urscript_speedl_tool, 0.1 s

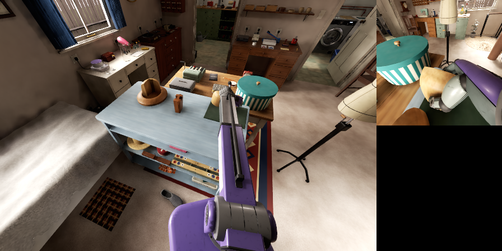R 376 661 842, 11 76 64, 95 10 -28, 46, tips 15 15 122, 21 76 123, 4 77 123, -13 76 119, -28 75 108. Base. Head -12 49. Camera 754, 0 75 66, 100 0 0

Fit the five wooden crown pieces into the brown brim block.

speedl(in_tool([0.065, -0.009, -0.074, 0.00, 0.00, 0.00]), a=5)
rq_move(170)
set_thumb([0.000, 0.000, 0.000])
set_index([0.000, 0.000, 0.000])
set_middle([0.000, 0.000, 0.000])
set_ring([0.000, 0.000, 0.000])
set_little([0.000, 0.000, 0.000])
set_base([0.000, 0.000, 0.00])
set_head([0.00, 0.00])
